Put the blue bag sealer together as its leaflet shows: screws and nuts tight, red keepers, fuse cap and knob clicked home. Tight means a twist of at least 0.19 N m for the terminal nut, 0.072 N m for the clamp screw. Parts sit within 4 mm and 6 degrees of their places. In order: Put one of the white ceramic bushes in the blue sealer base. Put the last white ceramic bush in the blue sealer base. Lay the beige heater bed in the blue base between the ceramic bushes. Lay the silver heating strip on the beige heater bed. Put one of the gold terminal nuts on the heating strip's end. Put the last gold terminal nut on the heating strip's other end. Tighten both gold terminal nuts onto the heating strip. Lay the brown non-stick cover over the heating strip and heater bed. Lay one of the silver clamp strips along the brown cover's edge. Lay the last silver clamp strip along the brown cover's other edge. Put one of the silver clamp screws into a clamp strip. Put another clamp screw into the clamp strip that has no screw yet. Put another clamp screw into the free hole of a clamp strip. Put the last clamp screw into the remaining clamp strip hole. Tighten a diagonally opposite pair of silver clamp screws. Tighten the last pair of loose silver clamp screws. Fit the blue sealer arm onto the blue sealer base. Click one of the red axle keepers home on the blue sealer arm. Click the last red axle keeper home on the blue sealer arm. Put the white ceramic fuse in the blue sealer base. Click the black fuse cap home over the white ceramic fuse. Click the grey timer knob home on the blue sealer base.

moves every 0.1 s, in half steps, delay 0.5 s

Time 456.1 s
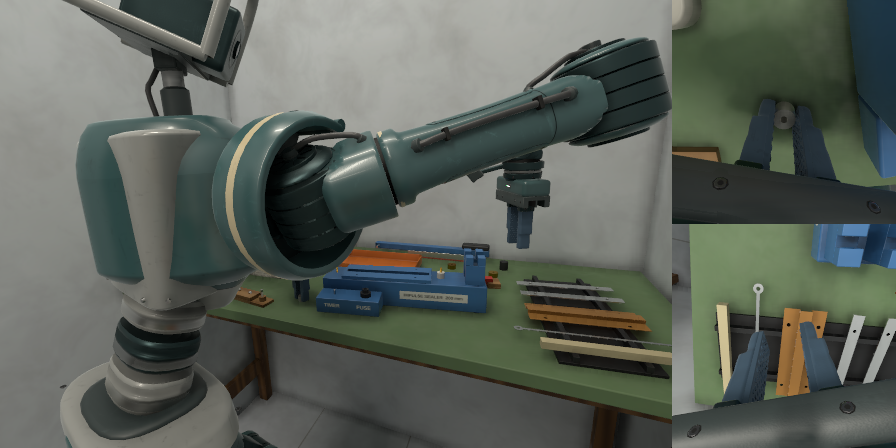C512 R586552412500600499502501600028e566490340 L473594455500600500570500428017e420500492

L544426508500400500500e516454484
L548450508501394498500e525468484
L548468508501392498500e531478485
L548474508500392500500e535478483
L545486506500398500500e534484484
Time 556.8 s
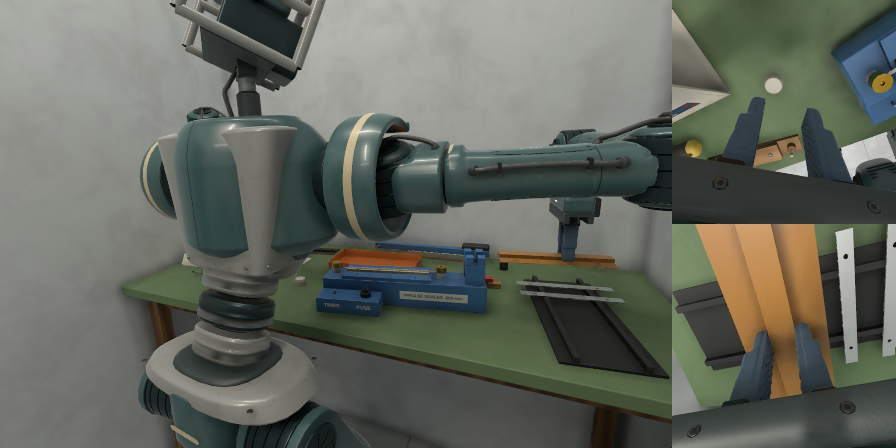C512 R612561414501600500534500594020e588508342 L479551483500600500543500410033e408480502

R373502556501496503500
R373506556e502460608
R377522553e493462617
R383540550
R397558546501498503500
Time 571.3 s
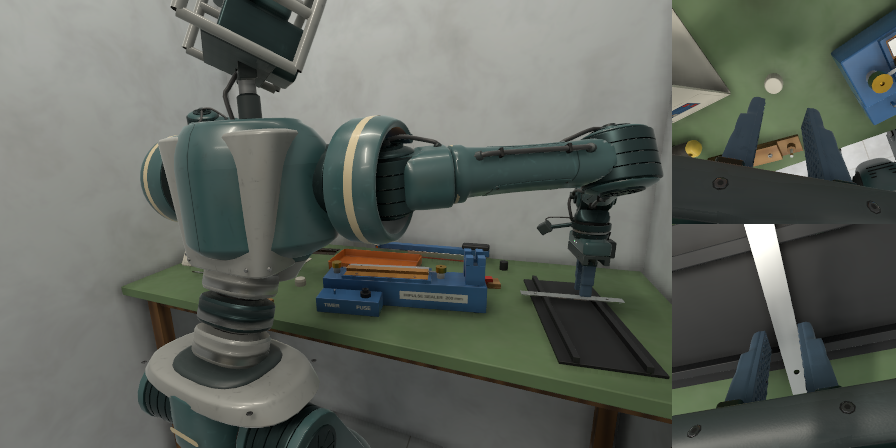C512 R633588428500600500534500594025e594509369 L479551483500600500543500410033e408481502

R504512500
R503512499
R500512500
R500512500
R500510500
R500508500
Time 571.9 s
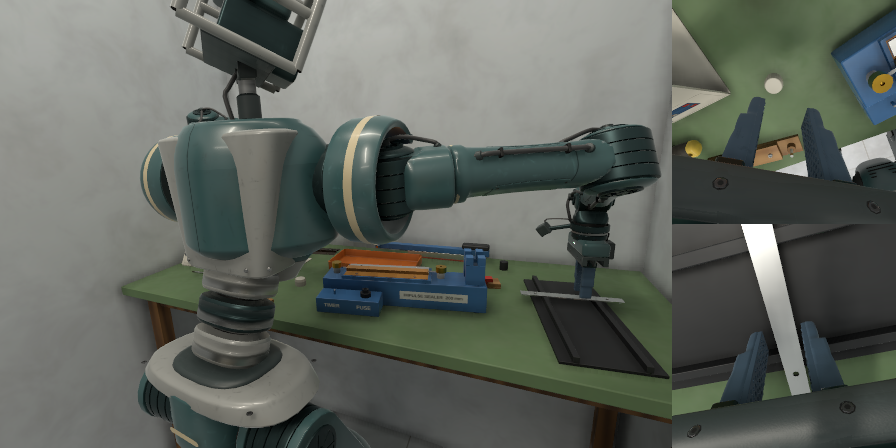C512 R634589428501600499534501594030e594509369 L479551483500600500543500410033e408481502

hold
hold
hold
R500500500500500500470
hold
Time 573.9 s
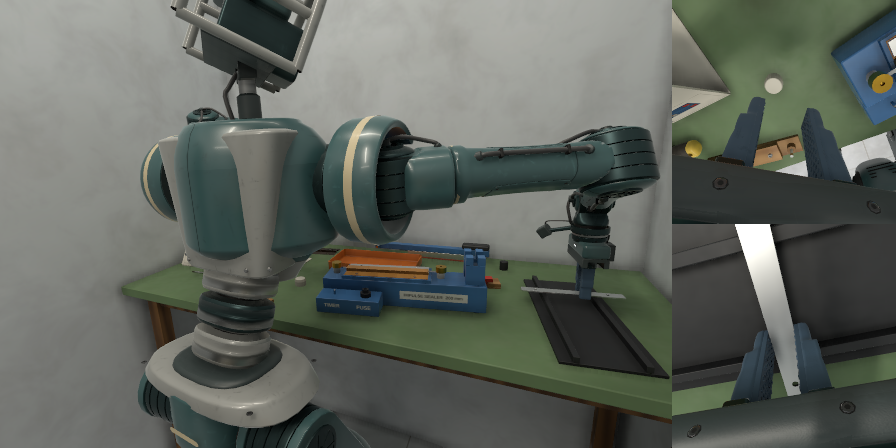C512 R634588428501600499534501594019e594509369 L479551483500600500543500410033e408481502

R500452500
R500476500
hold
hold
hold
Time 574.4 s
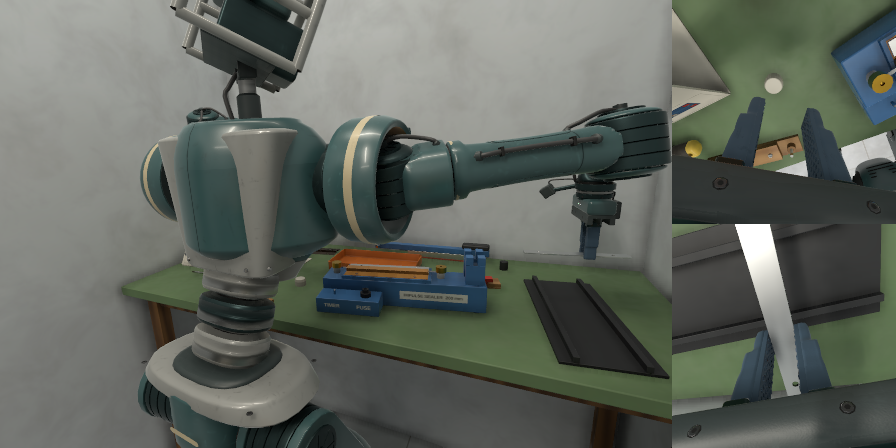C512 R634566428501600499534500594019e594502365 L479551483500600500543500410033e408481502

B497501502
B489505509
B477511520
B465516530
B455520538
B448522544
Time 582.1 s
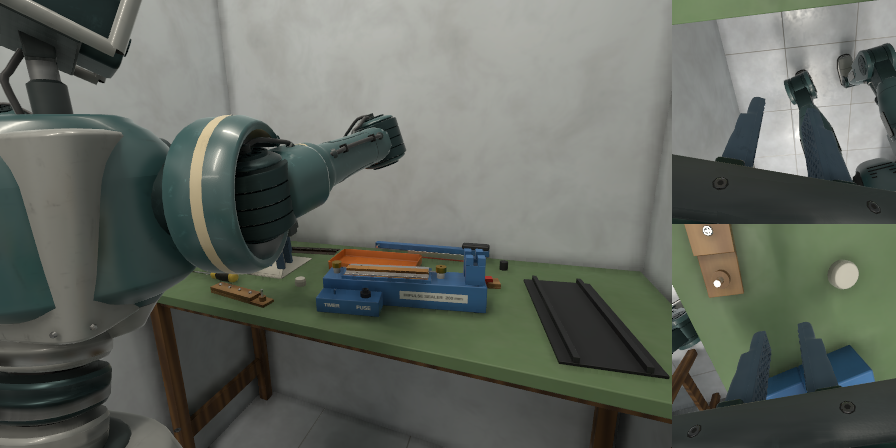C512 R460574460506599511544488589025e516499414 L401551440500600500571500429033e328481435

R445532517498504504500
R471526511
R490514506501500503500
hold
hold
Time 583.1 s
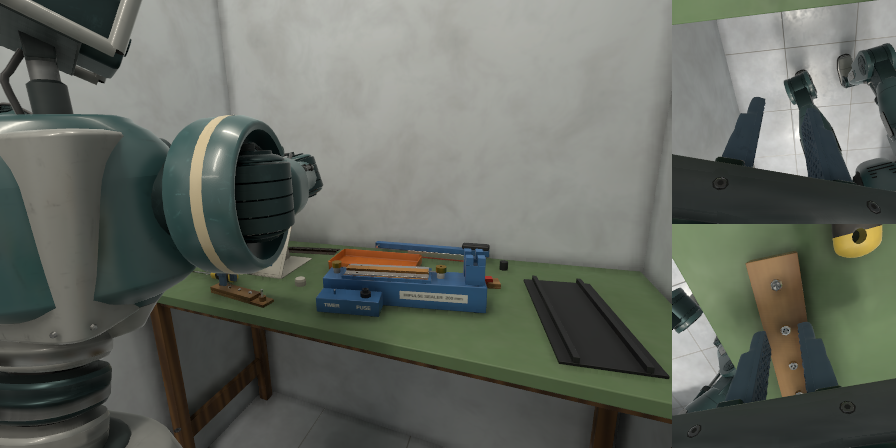C512 R421587470499600500552500585025e480513427 L401551440500600500571500429033e328481435

R500514500
R500508500
R500504500
hold
hold
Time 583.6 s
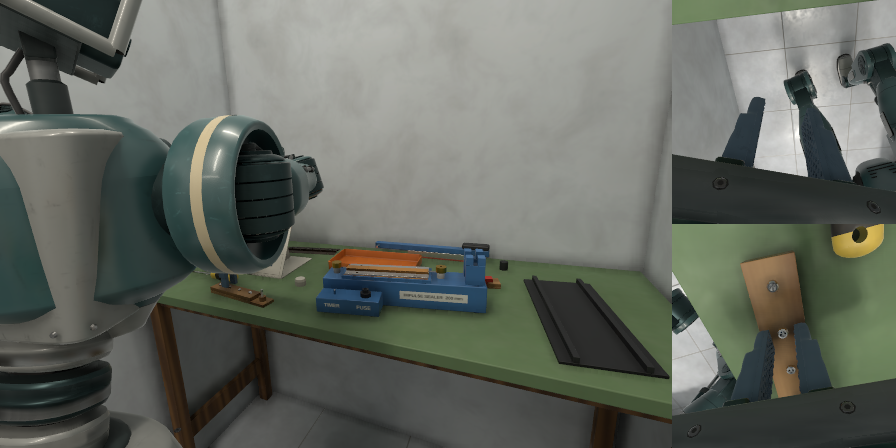C512 R421590471499600500552500585019e480515427 L401551440500600500571500429033e328481435

R502504501500500500481
hold
hold
hold
hold
hold
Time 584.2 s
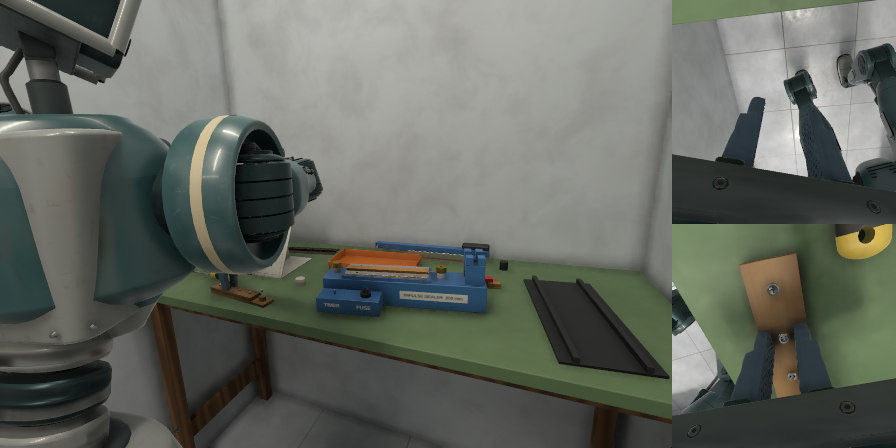C512 R421591471499600500552500585019e479516427 L401551440500600500571500429033e328481435

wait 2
R500494500
R500486500
R500478500
R504474500
R523464496498506499500
R548454492498516499500
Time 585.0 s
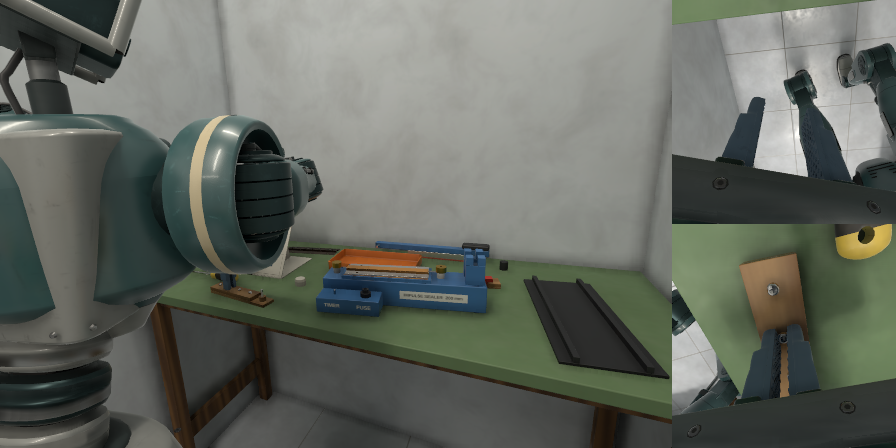C512 R421591471499600500552500585008e479516427 L401551440500600500571500429033e328481435

R580454487500524500500e578456486
R605460483500530500500
R616466480498536499500
R618468481498536499500
R618466481498536499500
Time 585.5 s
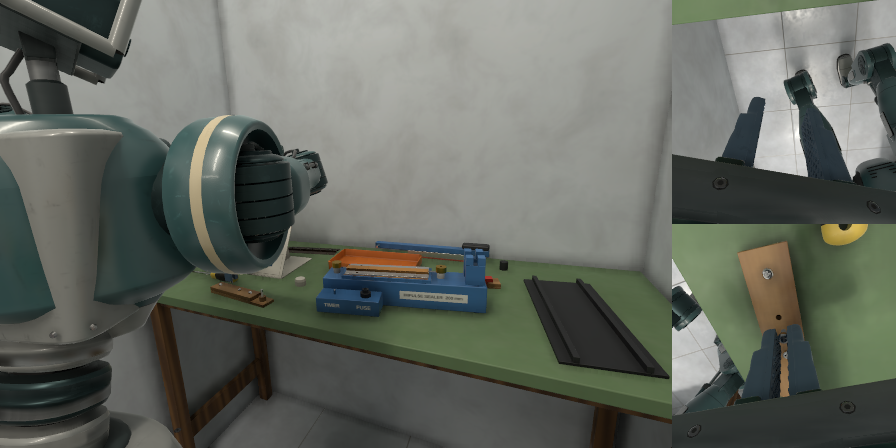C512 R425584470500600500555500584008e482512427 L401551440500600500571500429033e328481435

R619466479500536500500
R619468479500536500500
R618468481498536499500
R617466482498536499500
R618470481498536499500e559486434
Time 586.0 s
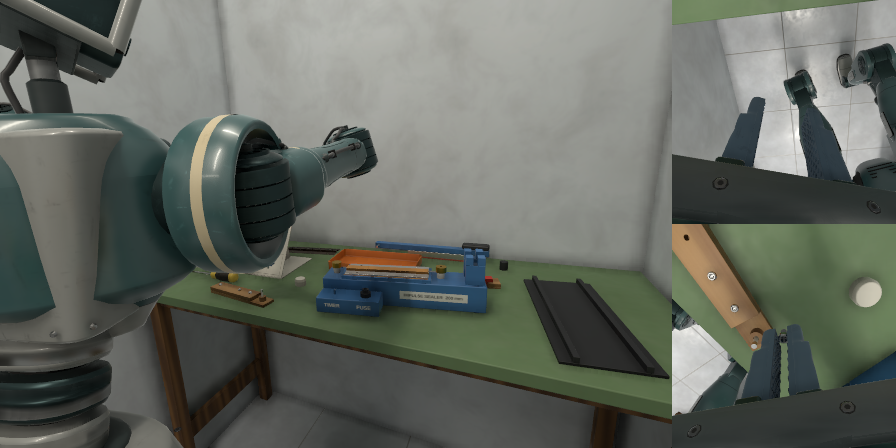C512 R453573466500600500577500564008e507502419 L401551440500600500571500429033e328480435

R621482480498536499500e552490435
R621496480501536498500
R621506480501536498500
R622512483500536500500
R622516483498538499500
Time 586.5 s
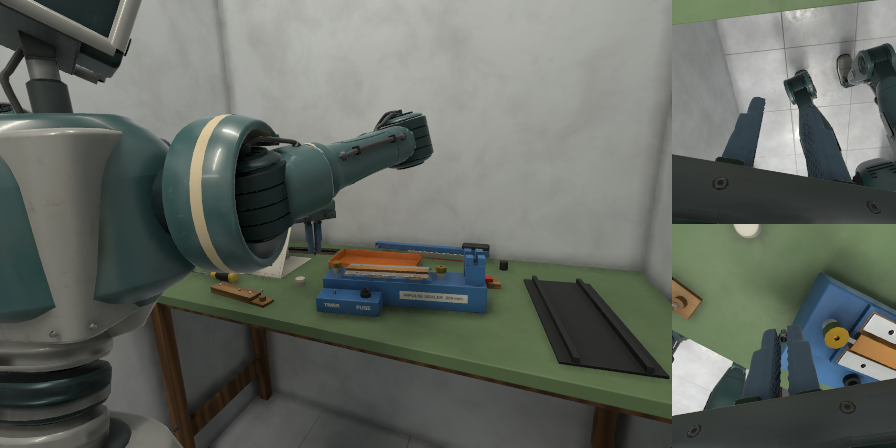C512 R486564461500600500594500534008e529498403 L401551440500600500571500429033e328480435

R620518482498536499500
R611520481500534500500
R598524483501530498500e513508473
R573528488501522498500
R544528495501514498500
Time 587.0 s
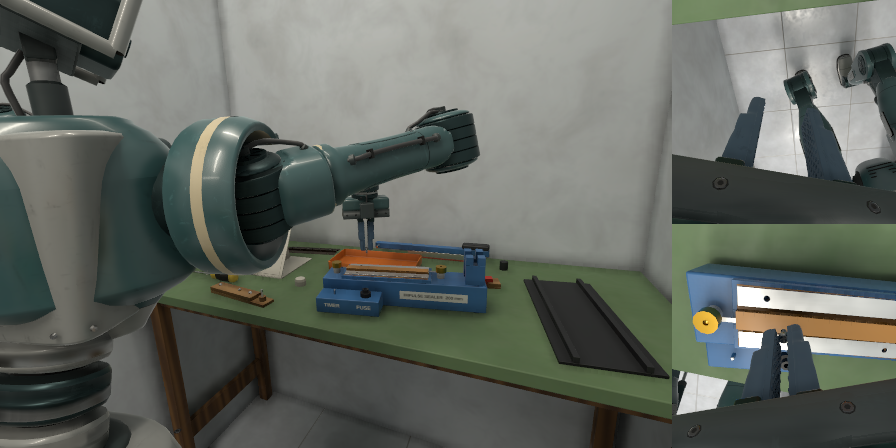C512 R519564455500600500600500500008e542499386 L401551440500600500571500429033e328481435

R520520497
R507508499
R500502500500500500500
R500500500
hold
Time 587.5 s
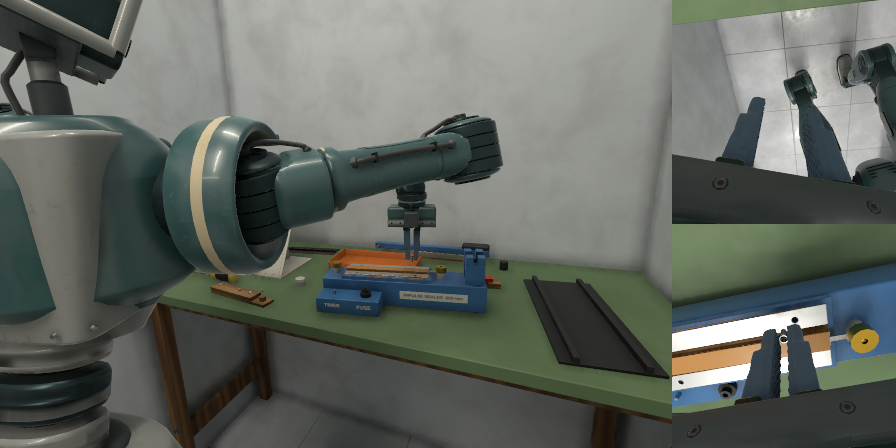C512 R544571451500600500596500473008e547503377 L401551440500600500571500429033e328481435

hold
hold
hold
R497500501
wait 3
R500502500
R498506499502500501500
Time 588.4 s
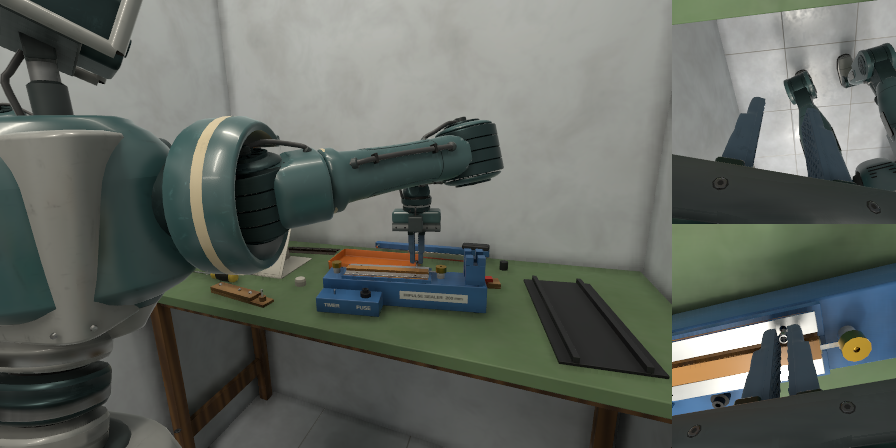C512 R546573451501600500596499472008e547504377 L401551440500600500571500429033e328481435

R498506499
R501506498
R502506501
R502506501
hold
hold
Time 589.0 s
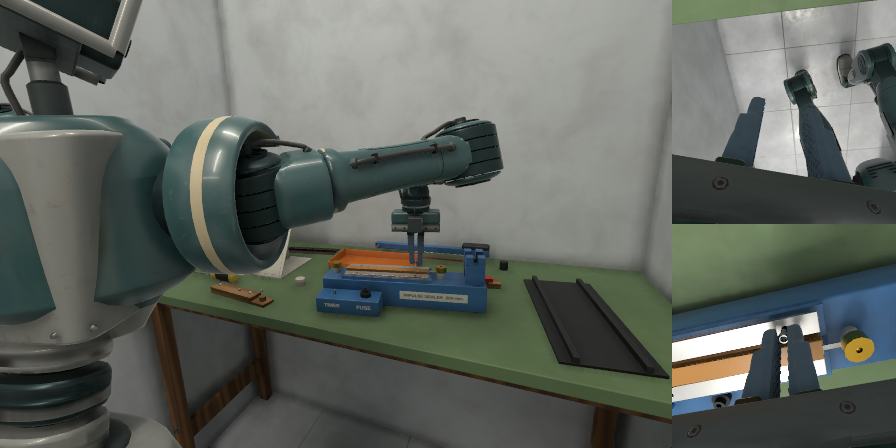C512 R545573451500600500596500472008e547504377 L401551440500600500571500429033e328481435

hold
hold
hold
R501502498
R501496498
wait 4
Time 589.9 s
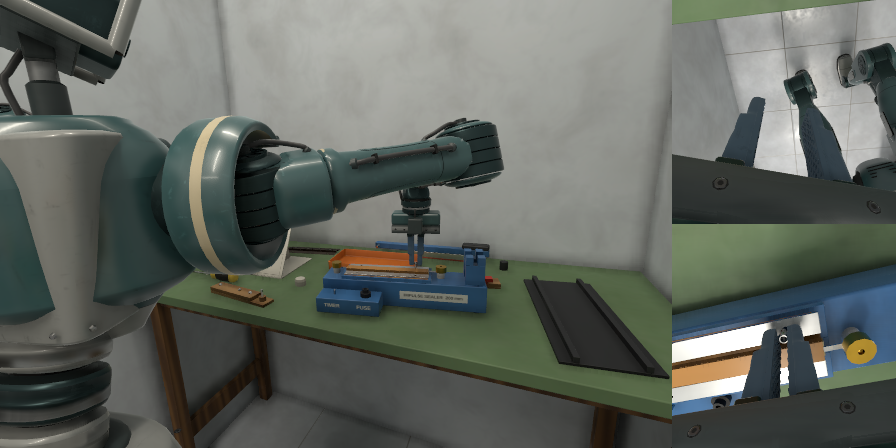C512 R545574451500600501596500472008e547504377 L401551440500600500571500429033e328481435

R501500503
R501498503
R499500502
R500504500
R500506500
R500506500
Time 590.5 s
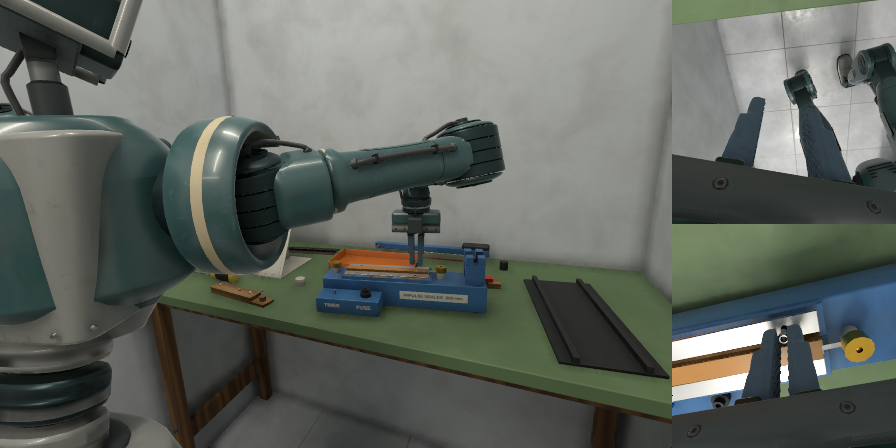C512 R545573450500600501596500472008e547504376 L401551440500600500571500429033e328481435

hold
hold
hold
R500502500
hold
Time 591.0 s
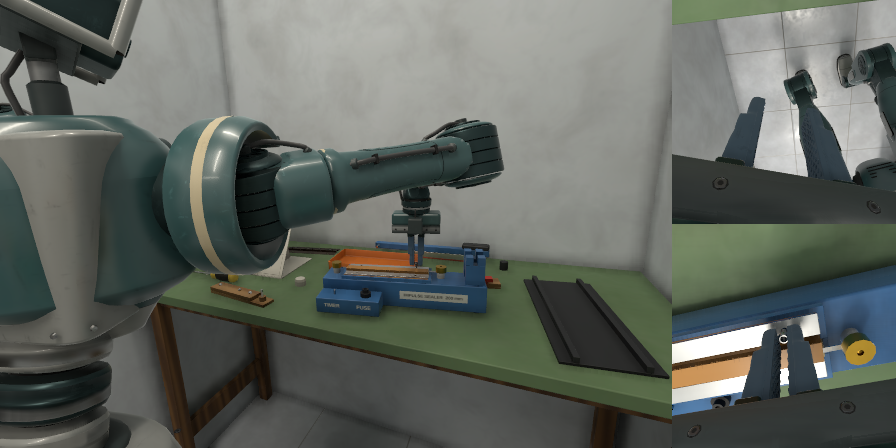C512 R545574451500600500596500472008e547504377 L401551440500600500571500429033e328481435

R502502501
R502502501
R500504500
R500504500
R500506500
R500506500
R500504500
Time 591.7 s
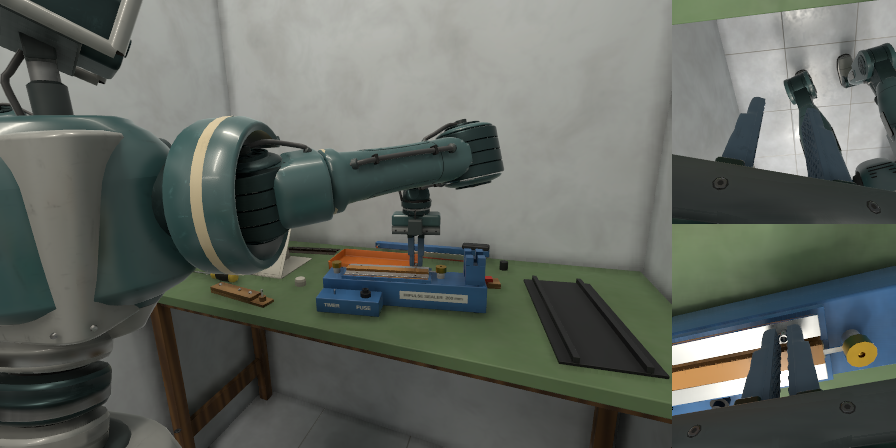C512 R546575451500600500596500472008e547505377 L401551440500600500571500429033e328481435

hold
hold
R500504500500500500511
hold
hold
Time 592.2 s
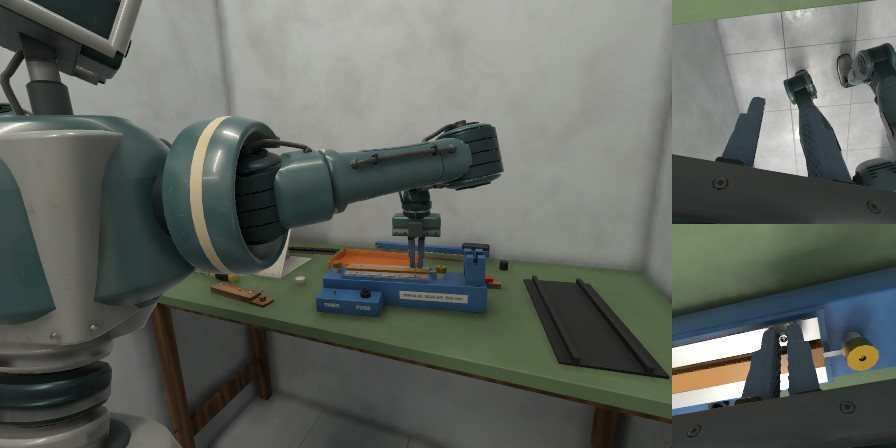C512 R546576451500600500596500472008e547505377 L401551440500600500571500429033e328481435

hold
R500494500
R500488500
R485478503500498500500
R458468506500494500500
R424464509500490500500
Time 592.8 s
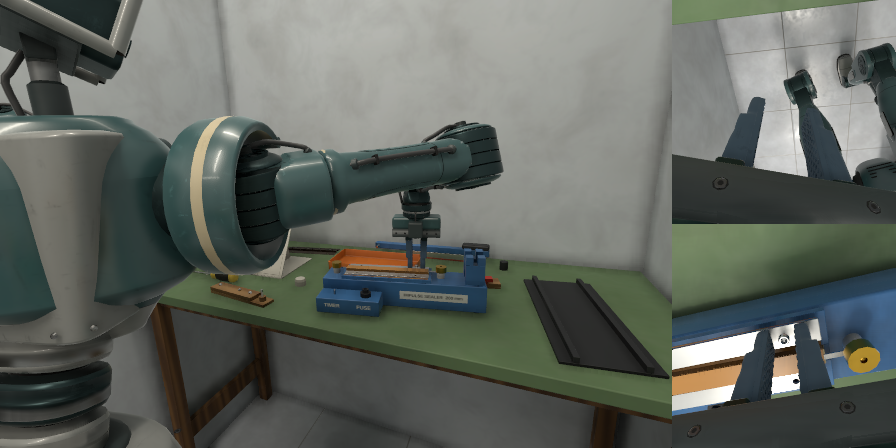C512 R546576451500600500596500472019e547505377 L401551440500600500571500429033e328481435

R397470512500486500500
R380478514500484500500e481480538
R375482516499484502500e475476546
R373486515499484502500
R373488515500484500500
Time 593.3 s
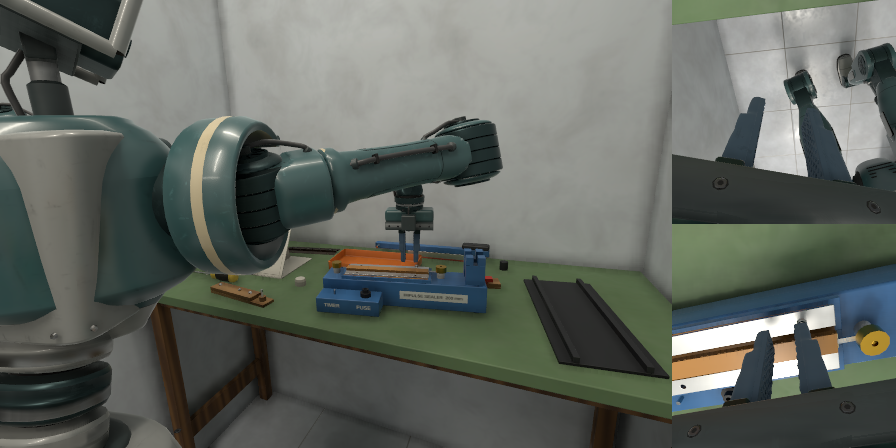C512 R539571452500600501597500475019e547504377 L401551440500600500571500429033e328481435

R373494515500484500500
R375504516499484502500
R375518516499484502500
R377532517500484500500e433504572
R379538516500484500500e427510570
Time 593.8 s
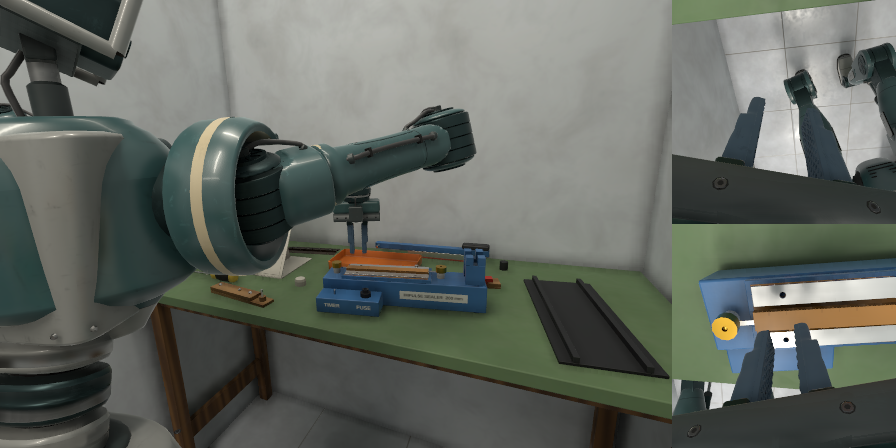C512 R507565456500600501599500489019e541499387 L401551440500600500571500429033e328481435

R382540515500484500500e424514563
R381542517502484501500
R379542516502484501500
R382540515500486500500
R391536515500486500500
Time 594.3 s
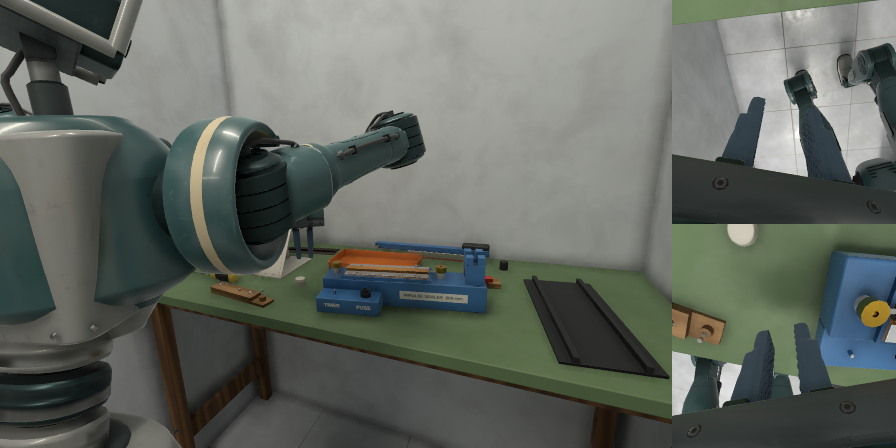C512 R473569460500600500600500504019e526498406 L401551440500600500571500429033e328481435

R412536511501488503500
R442536507501492503500
R468528505
R489514503
hold
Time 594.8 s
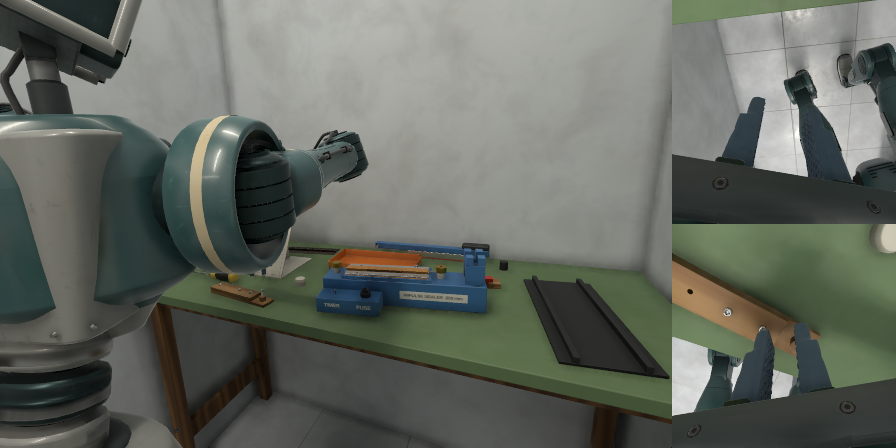C512 R440581464500600500598500518019e503504422 L401551440500600500571500429033e328481435

hold
R500498500
hold
hold
R500506500
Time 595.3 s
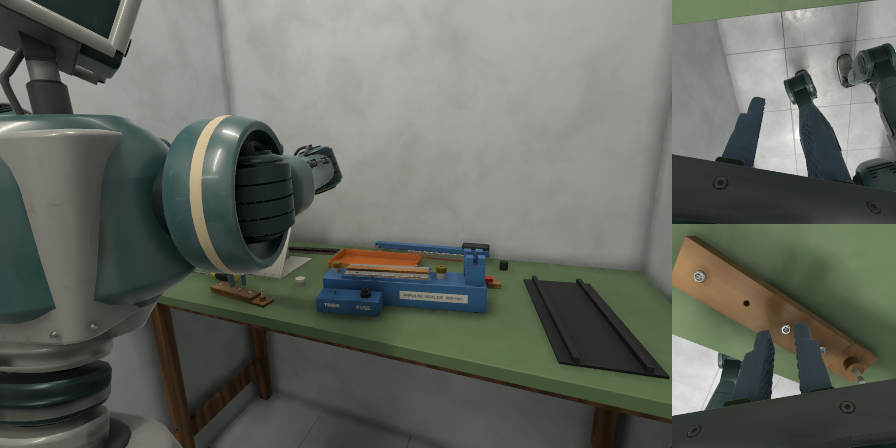C512 R429587465499600500597501523019e490510426 L401551440500600500571500429033e328481435

R501514503
R501518503
R500518500
R500514500
R500510500
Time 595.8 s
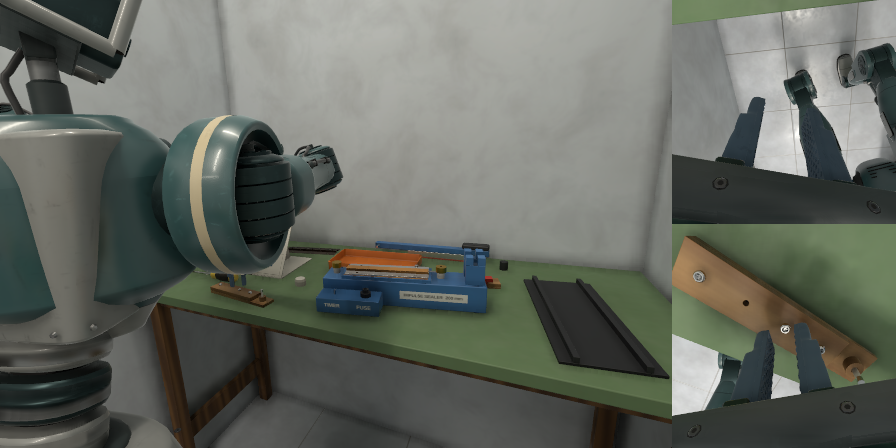C512 R429587465499600500597501523019e490510426 L401551440500600500571500429033e328481435

hold
hold
hold
R501502498500500500481
hold
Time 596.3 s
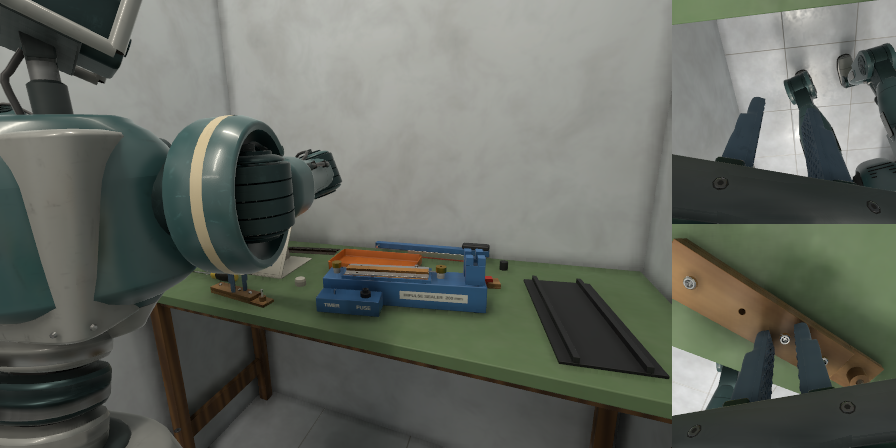C512 R429591465499600500597501523019e489512426 L401551440500600500571500429033e328481435

hold
hold
hold
hold
R500494500
R500484500
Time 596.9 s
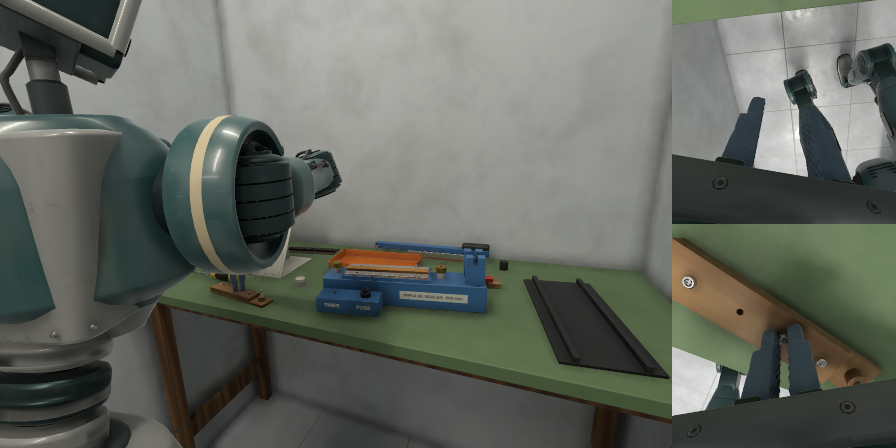C512 R429591465499600500597500523008e489512426 L401551440500600500571500429033e328481435

R500476500
R503474499
R521464495500504500500
R544454490500508500500
R575454484500514500500
R597460481498518499500
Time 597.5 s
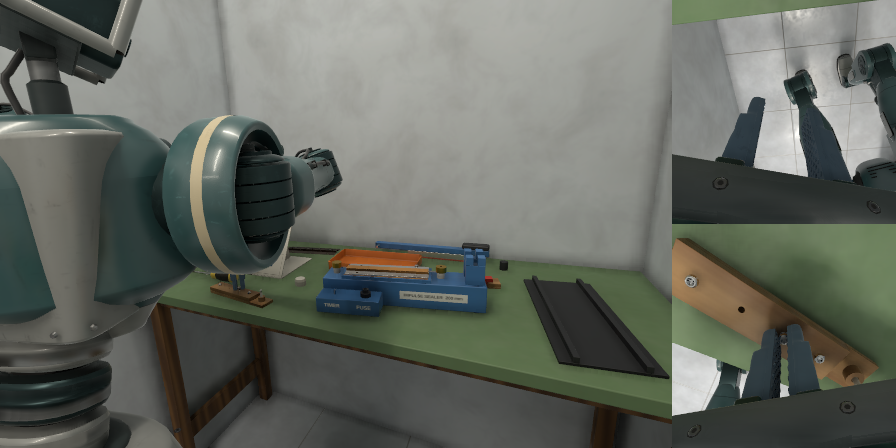C512 R429589465499600500597501523008e489512426 L401551440500600500571500429033e328481435

R611464477498520499500e590464456
R612466475498522499500
R612468475498522499500
R614468476498522499500
R615466474500522500500
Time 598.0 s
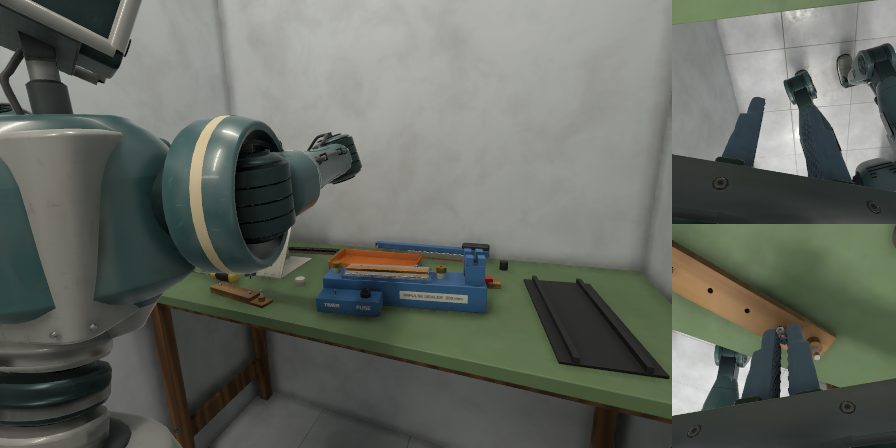C512 R441579463499600501599500516008e499505423 L401551440500600500571500429033e328481435

R613468473500522500500
R612474475498522499500
R611482477498522499500
R603504479498520499500e545506436
R589528483501516498500e532512449
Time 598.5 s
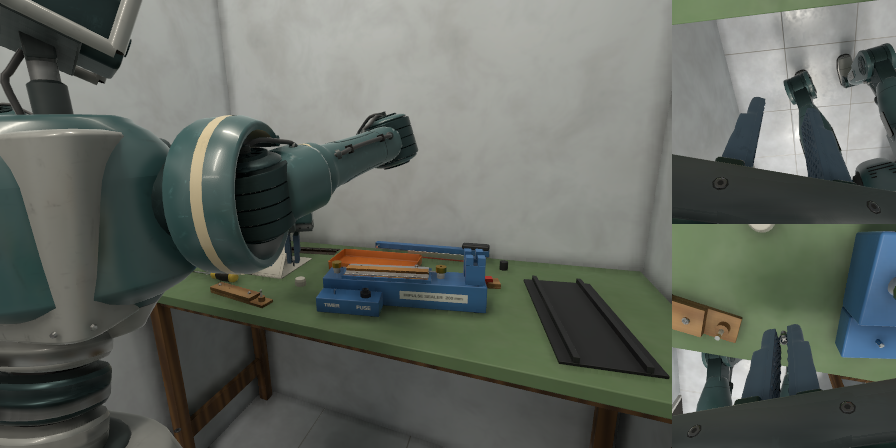C512 R472569456500600500600500495008e524498408 L401551440500600500571500429033e328481435

R561540488501510498500
R534540492500506500500
R515524497
hold
hold
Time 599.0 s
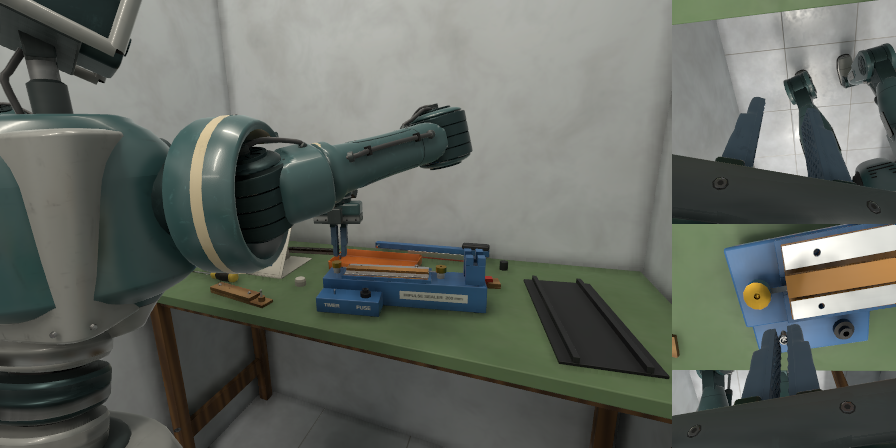C512 R501566450500600500597500476008e540498389 L401551440500600500571500429033e328481435

hold
R500502500
hold
R502504501
R502506501
R500506500
R500506500
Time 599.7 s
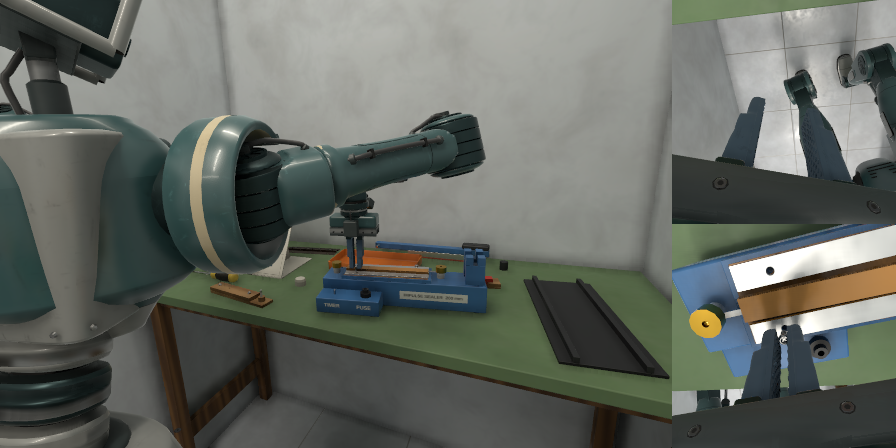C512 R508573449500600500596500472008e543501384 L401551440500600500571500429033e328481435

hold
hold
hold
R498500499
R496500498
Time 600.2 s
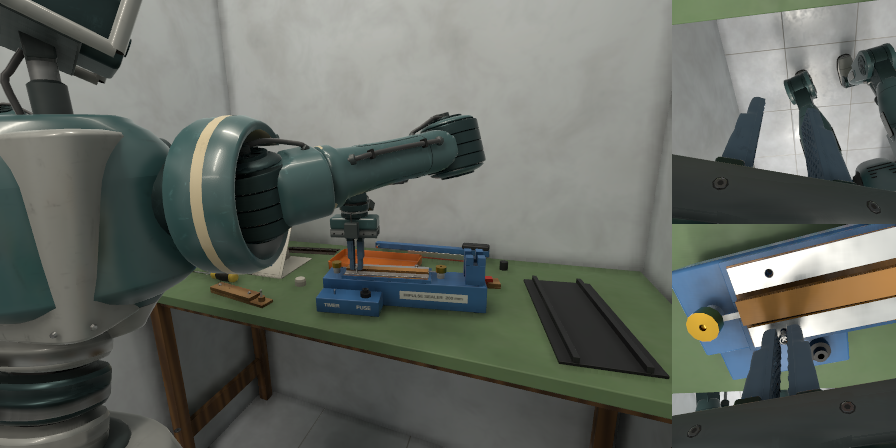C512 R508574449500600500596500472008e543501384 L401551440500600500571500429033e328481435

R496504498
R498506499
R500508500
R500510500
hold
R502510501500500500500
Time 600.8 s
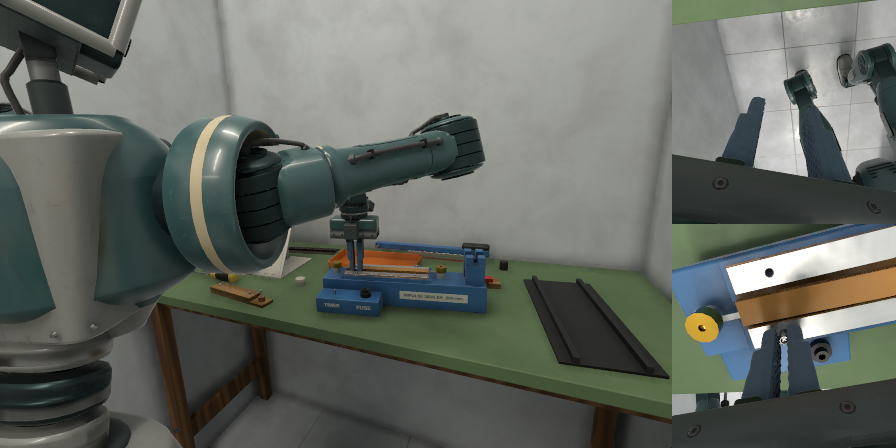C512 R508574449500600500596500472008e543502384 L401551440500600500571500429033e328481435

hold
hold
R500506500
R500502500
hold
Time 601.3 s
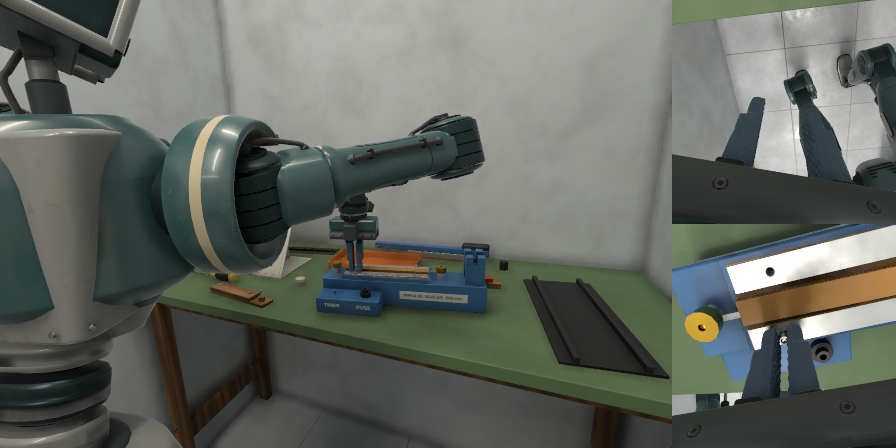C512 R508575448500600500596500472008e543502384 L401551440500600500571500429033e328481435

R502502501
hold
R504502500
hold
R502504501
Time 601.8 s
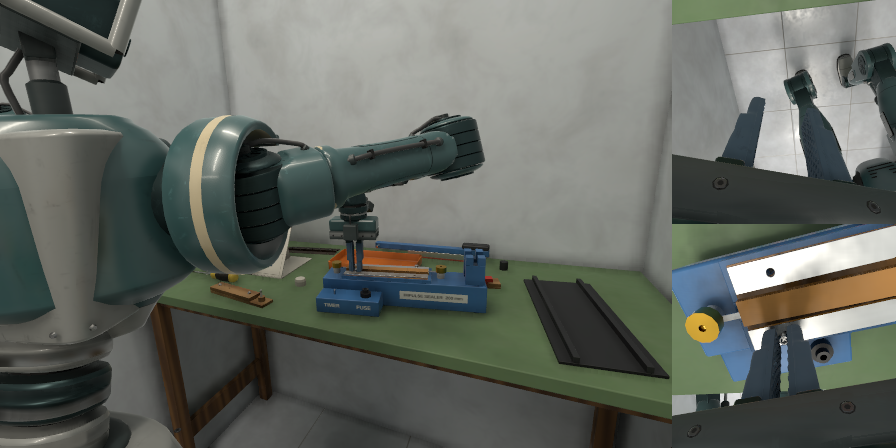C512 R508575449500600500596500472008e543502384 L401551440500600500571500429033e328481435

R500506500
R500506500
hold
hold
hold
R500504500500500500511
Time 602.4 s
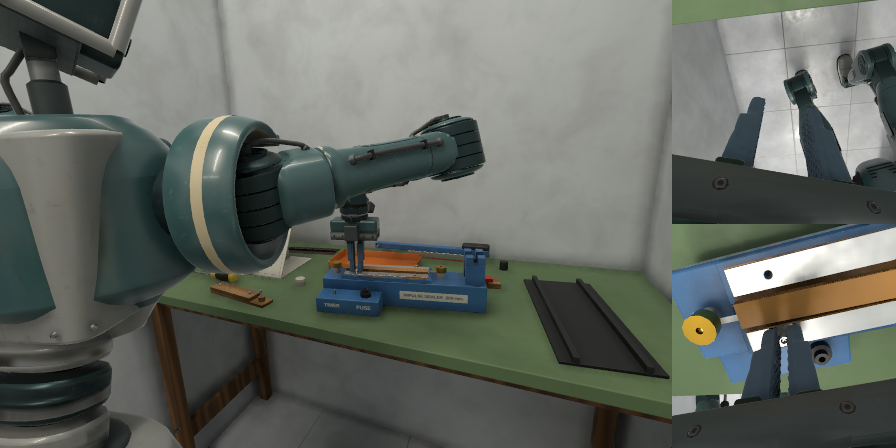C512 R508575449500600500596500472008e543502384 L401551440500600500571500429033e328481435

hold
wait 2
R500494500
R500488500
R492472502500498500500
R475450504500494500500
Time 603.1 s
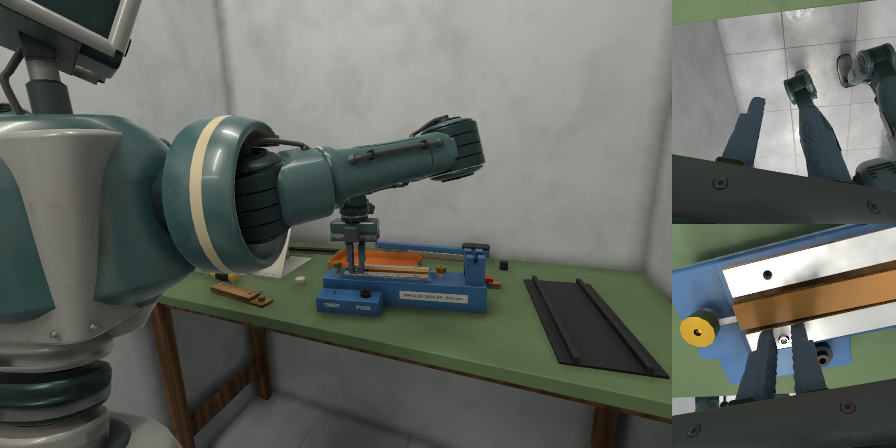C512 R508576449500600500596500472018e543502384 L401551440500600500571500429033e328481435

R442448509500488500500
R407464515500480500500e465472551
R385490519500476500500
R377514519500474500500
R376532518498474499500
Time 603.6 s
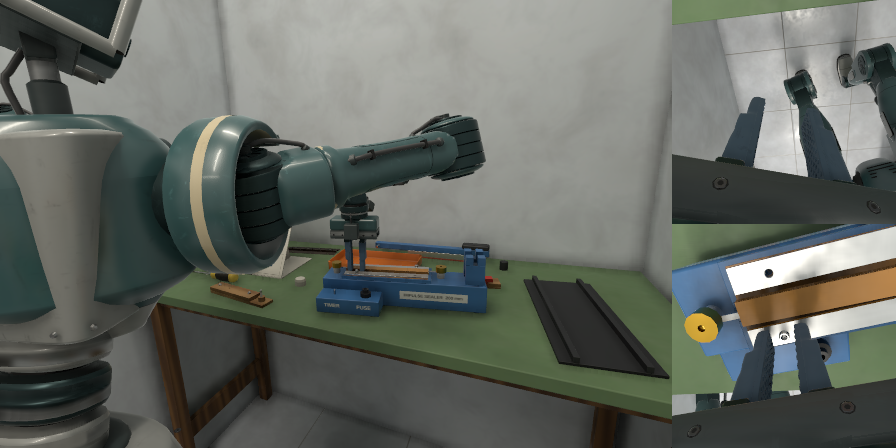C512 R508573449500600500596500473019e543502384 L401551440500600500571500429033e328481435

R377538519500476500500
R379540520502474501500
R380540518501474503500e412518568
R385540519499476502500
R395544517500478500500
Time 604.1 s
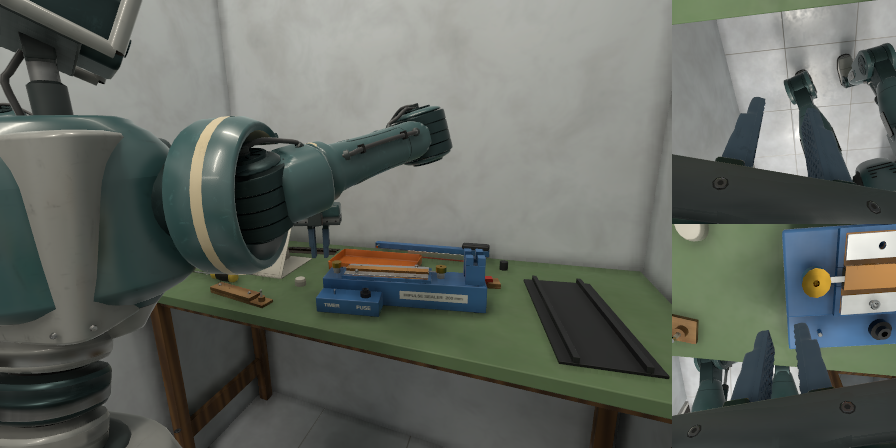C512 R483567453500600500600500491019e533497398 L401551440500600500571500429033e328481435

R417546514502482501500
R450546509502490501500
R477536505502496501500
hold
hold
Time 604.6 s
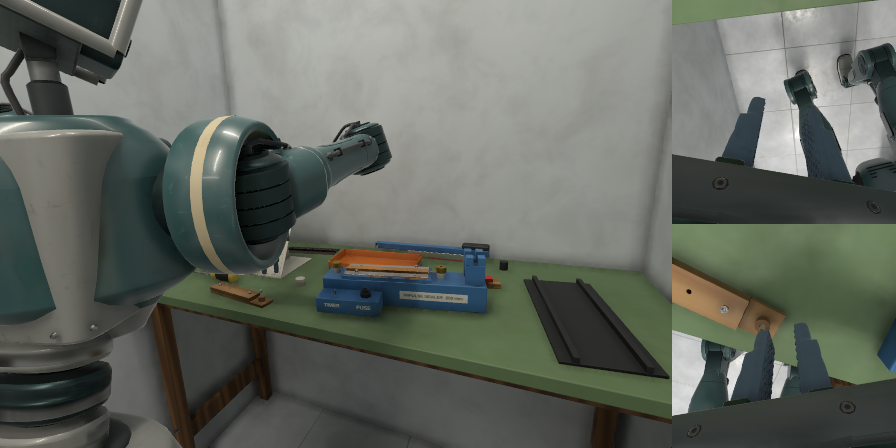C512 R450577458500600500599500514019e511502418 L401551440500600500571500429033e328481435

R502500501
hold
hold
hold
R499506497
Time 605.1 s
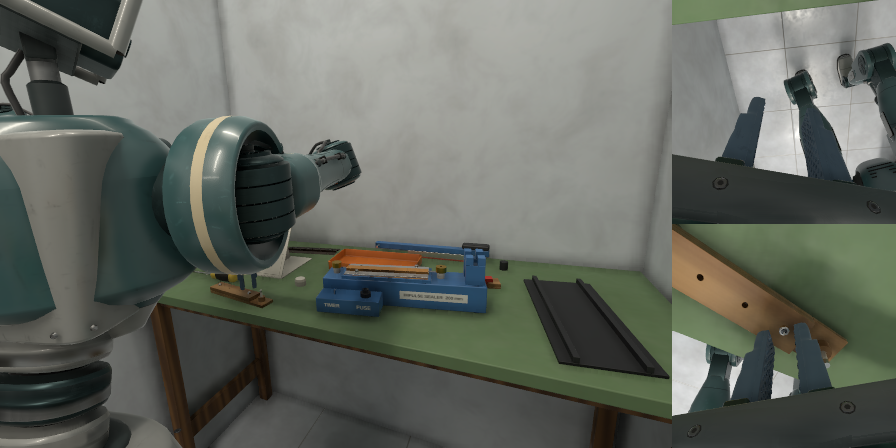C512 R437587460500600500597500523019e499508423 L401551440500600500571500429033e328481435

R499512497
R499516497
R500518500
R500514500
R500510500
hold
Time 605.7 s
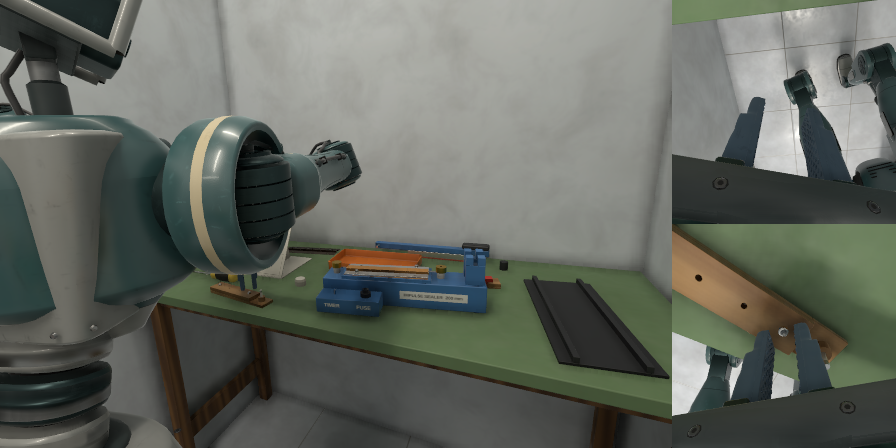C512 R437588460499600500597500523019e499508423 L401551440500600500571500429033e328481435

hold
hold
R500502500498500499481
hold
R502502501500500500500
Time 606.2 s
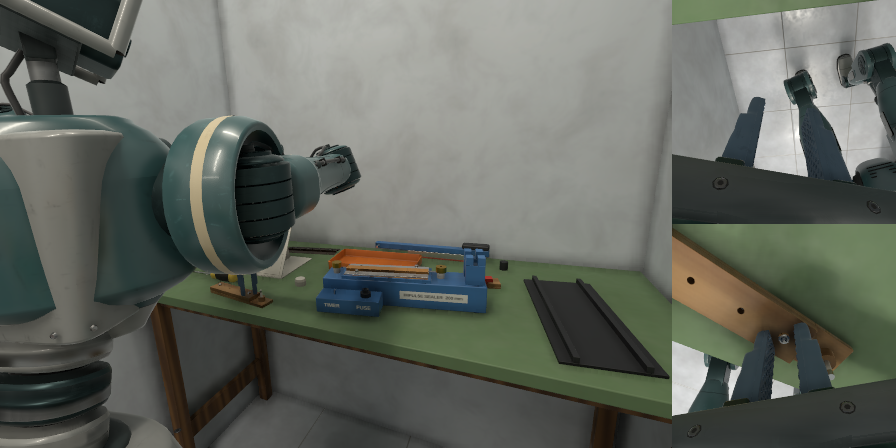C512 R437591459499600500597500523019e499510423 L401551440500600500571500429033e328481435

hold
R502502501
hold
hold
R500492500
R500484500
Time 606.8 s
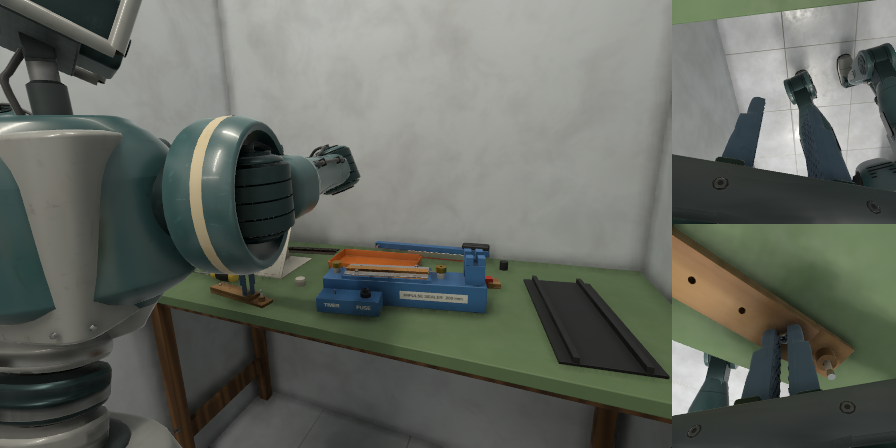C512 R437591459500600500597500523008e498511423 L401551440500600500571500429033e328481435

R500476500
R503472499
R518456496500502500500
R542442491500506500500
R578444483500510500500
R606454478498514499500
R621464475498518499500e593474439
